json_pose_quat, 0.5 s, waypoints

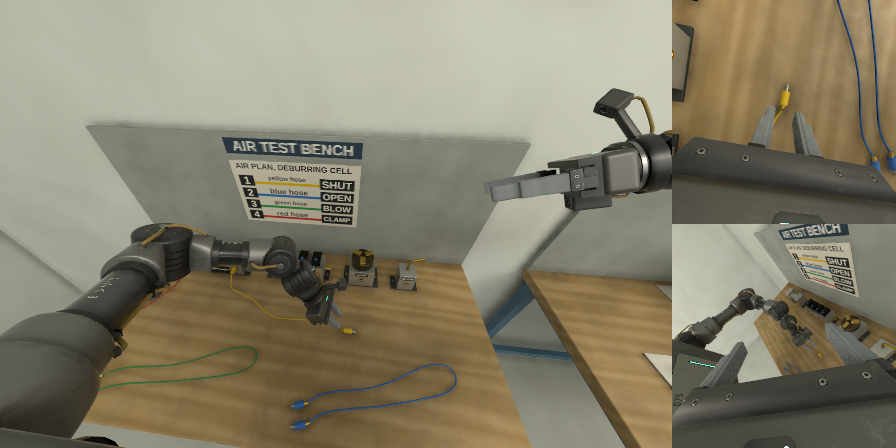R 455 -203 547, 21 88 -44, 82 -40 -41, 110. L 455 42 70, -4 -47 -88, -100 7 0, 26. Base. Camera 134 9 736, 75 8 -66, 11 -99 0
{"right": {"position": [0.455, -0.203, 0.547], "rotation": [0.418, -0.769, -0.355, -0.327], "gripper": 0.110}, "left": {"position": [0.455, 0.042, 0.070], "rotation": [0.179, 0.661, -0.710, 0.165], "gripper": 0.026}, "base": [0.000, 0.000, 0.000]}

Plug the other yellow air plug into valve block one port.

{"left": {"position": [0.451, 0.013, 0.017], "rotation": [0.179, 0.661, -0.711, 0.162]}}
